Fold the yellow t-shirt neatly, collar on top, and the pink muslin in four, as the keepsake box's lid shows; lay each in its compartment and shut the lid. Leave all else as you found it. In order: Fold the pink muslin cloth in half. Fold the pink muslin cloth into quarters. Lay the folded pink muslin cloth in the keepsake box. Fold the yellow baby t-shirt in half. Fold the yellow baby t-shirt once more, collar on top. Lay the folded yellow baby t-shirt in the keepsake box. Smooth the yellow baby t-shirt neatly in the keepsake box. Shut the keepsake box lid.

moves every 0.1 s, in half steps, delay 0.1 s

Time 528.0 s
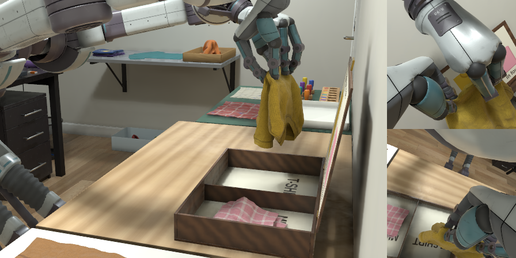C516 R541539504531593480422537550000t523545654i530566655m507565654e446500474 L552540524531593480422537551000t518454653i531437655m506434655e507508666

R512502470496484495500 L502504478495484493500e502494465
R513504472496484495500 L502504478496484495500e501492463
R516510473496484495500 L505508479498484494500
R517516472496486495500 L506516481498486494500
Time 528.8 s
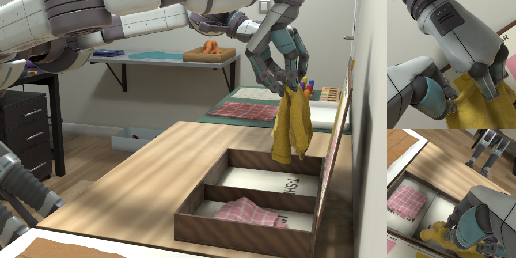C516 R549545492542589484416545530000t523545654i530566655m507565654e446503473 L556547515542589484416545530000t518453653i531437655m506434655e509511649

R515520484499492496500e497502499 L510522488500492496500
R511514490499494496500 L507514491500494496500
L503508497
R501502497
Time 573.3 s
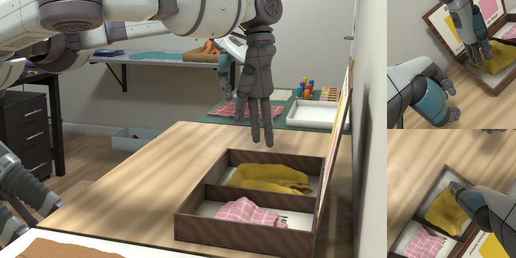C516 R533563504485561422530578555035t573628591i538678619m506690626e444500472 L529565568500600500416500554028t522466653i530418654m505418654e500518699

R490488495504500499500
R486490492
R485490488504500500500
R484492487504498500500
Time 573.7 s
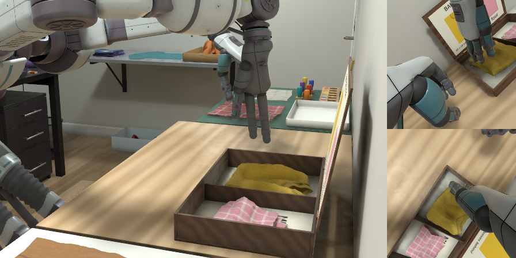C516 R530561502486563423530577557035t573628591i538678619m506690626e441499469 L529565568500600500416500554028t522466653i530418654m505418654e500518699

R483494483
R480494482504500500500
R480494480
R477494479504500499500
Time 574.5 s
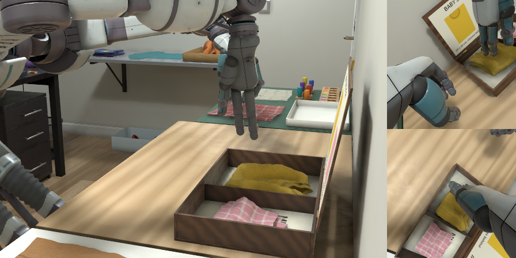C516 R522558494487567427530573562035t573628591i538678619m506690626e431500460 L529565568500600500416500554028t522466653i530418654m505418654e500518699

R483498483502500499500
R487498488502500499500
R493498492
hold
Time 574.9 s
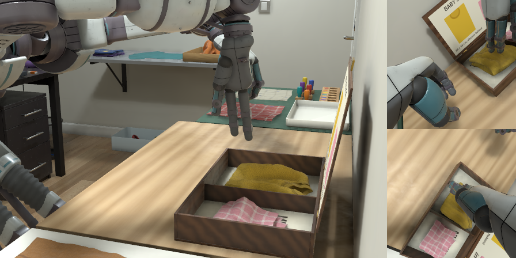C516 R518558491487568428530572563035t573628591i538678619m506690626e426500457 L529565568500600500416500554028t522466653i530418654m505418654e500518699

hold
hold
R504502499
R509506497499498498500
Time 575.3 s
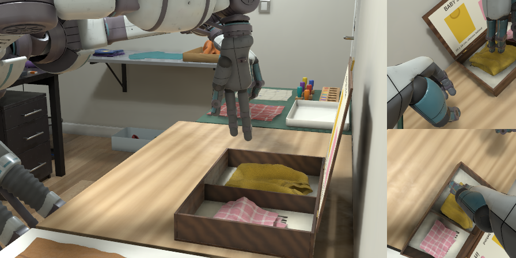C516 R518558491487568428530572563035t573628591i538678619m506690626e426500456 L529565568500600500416500554028t522466653i530418654m505418654e500518699

R518508496498496494500
R521510494497494492500
R523512494497492492500
R523514494497492492500
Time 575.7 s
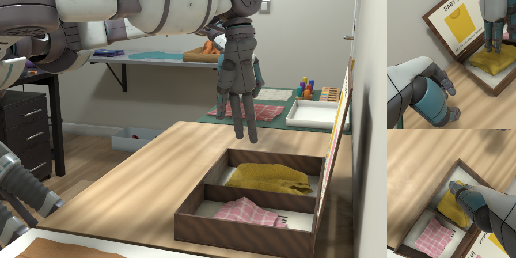C516 R522560490492567427530572563035t573628591i538678619m506690626e427501456 L529565568500600500416500554028t522466653i530418654m505418654e500518699

R523516494497494492500
R521516494497492492500
R519516493497492492500
R517518494497492491500e497502497
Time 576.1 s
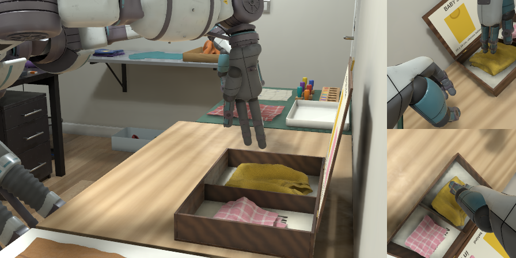C516 R528563488500566425531572563035t573628591i538678619m506690626e428503456 L529565568500600500416500554028t522466653i530418654m505418654e500518699

R515520494497492491500
R512518498497492492500
R510520498497492492500
R508522497499492492500
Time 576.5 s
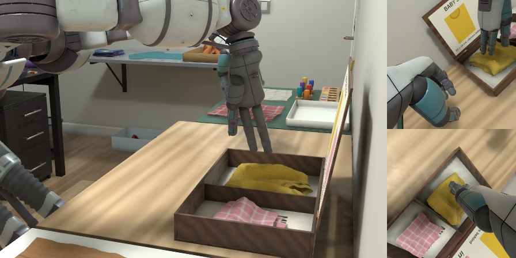C516 R531567487508564423532571563035t573628591i538678619m506690626e427504456 L529565568500600500416500554028t522466653i530418654m505418654e500518699

R503522497498494494500
R502520499499498496500
R503522501
R503524501
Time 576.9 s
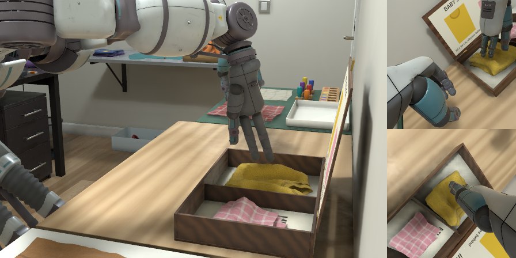C516 R532572487511563423533571563035t573628591i538678619m506690626e426507454 L529565568500600500416500554028t522466653i530418654m505418654e500518699

R502526499
R502526499
R502526499e502508499
R502526499e503502501
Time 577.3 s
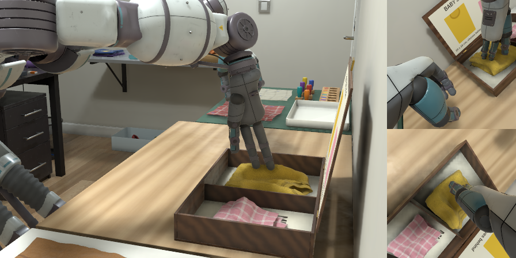C516 R532577487511563423533571563035t573628591i538678619m506690626e427509454 L529565568500600500416500554028t522466653i530418654m505418654e500518699

R502526499e503504501
R500526500e501514497
R500522500e502510499
R501512502e499506498
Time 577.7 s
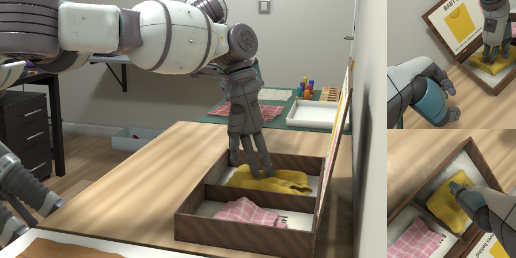C516 R533582487512563423533571563035t573628591i538678619m506690626e428511454 L530565568500600500416500554028t522466653i530418654m505418654e500518699

R498510501e502508499
R500502500e500502500
Rm501500500
hold
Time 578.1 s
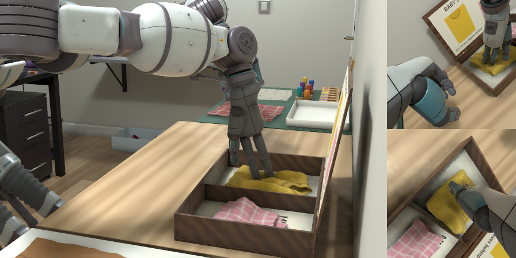C516 R532583487512563423533570563035t573628591i537678619m505690626e428511454 L529565568500600500416500554028t522466653i530418654m505418654e500518699

hold
R500494500m501500500
R502486499
R502476499m502500500
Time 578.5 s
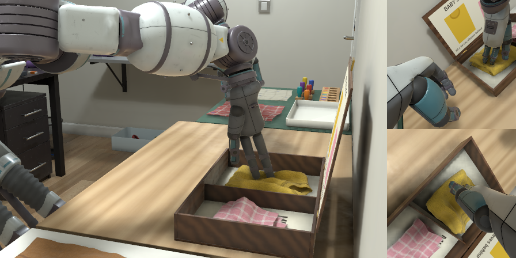C516 R533582487512563423533570563035t573628591i537678619m506690626e428511454 L529565568500600500416500554028t522466653i530418654m505418654e500518699

R502470499m501500500
R499466498m500500499
R499468498m499500500
R499470498
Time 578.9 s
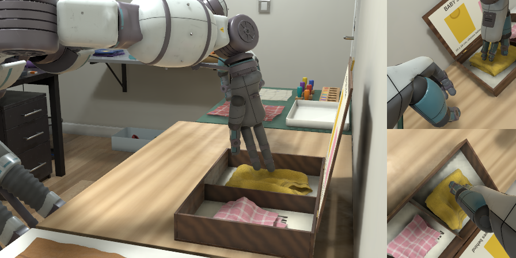C516 R533576487512563423532571563035t573628591i537678619m507689626e427509454 L529565568500600500416500554028t522466653i530418654m505418654e500518699

R499474498e496484501
R500480494498502501500e499486503
R499484492498506501500e499488503
R497488486500510500500
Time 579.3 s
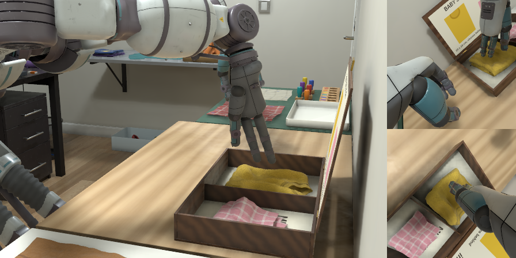C516 R532571486510562422533571562035t573628591i537678619m506690626e427506455 L529565568500600500416500554028t522466653i530418654m505418654e500518699

R493488481500512500500
R490488472500512500500
R486490469500512500500
R486494469500512500500
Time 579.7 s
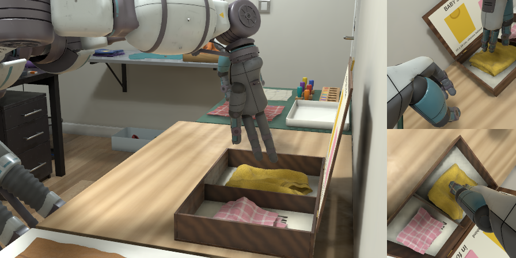C516 R530568480504563422539571559035t573628591i537678619m506690626e424506453 L529565568500600500416500554028t522466653i530418654m505418654e500518699

R487496471500510500500
R490498474500508500500
R492498479500506500500e490494495
R496500489
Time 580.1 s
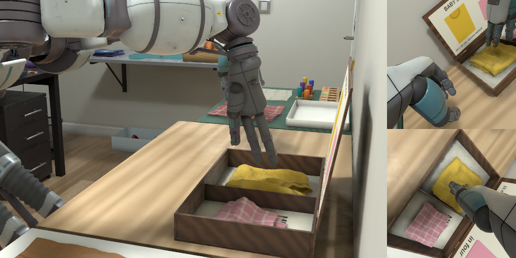C516 R528568475499563422542571557035t573628591i537678619m506690626e422506452 L529565568500600500416500554028t522466653i530418654m505418654e500518699

hold
hold
hold
R499502498498504501500
R499504496498510501500
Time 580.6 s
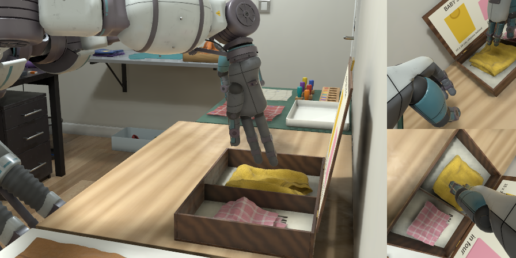C516 R527568474498563422543571556035t573628591i537678619m506690626e421505452 L529565568500600500416500554028t522466653i530418654m505418654e500518699

R497508492498514501500
R498510490498518501500
R498514490496522501500
R499516492496522501500
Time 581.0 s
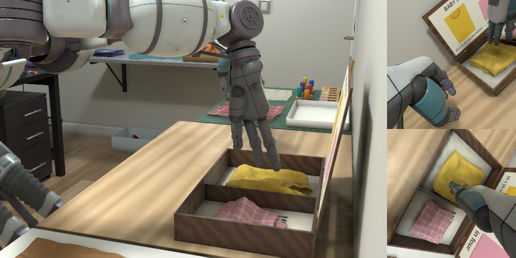C516 R526570472487561422549572548035t573628591i537678619m506690626e424506453 L529565568500600500416500554028t522466653i530418654m505418654e500518699

R500518494496516500500
R500518496497510499500
R499520498
R499522498
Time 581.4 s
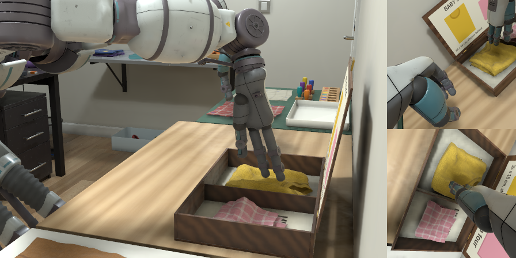C516 R526574471481560422553573543035t573628591i537678619m506690626e426507454 L529565568500600500416500554028t522466653i530418654m505418654e500518699

R499524498e502506499
R502526499e503502501
R502526499
R500526500
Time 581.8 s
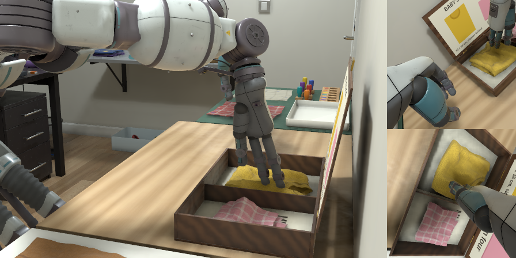C516 R526578471481560422553573543035t573628591i537678619m506690626e426508454 L529565568500600500416500554028t522466653i530418654m505418654e500518699

R502518499
R502514499
hold
hold
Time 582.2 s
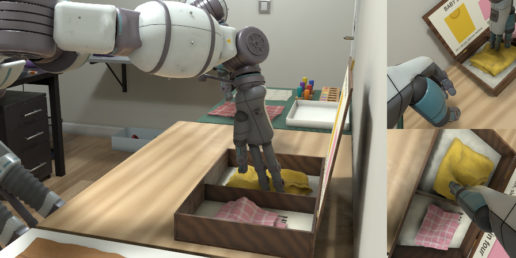C516 R526582471481560422553573543035t573628591i537678619m506690626e427510454 L529565568500600500416500554028t522466653i530418654m505418654e500518699

R500502500
Ri501499500
Rm500500499
R500500500
R500492500
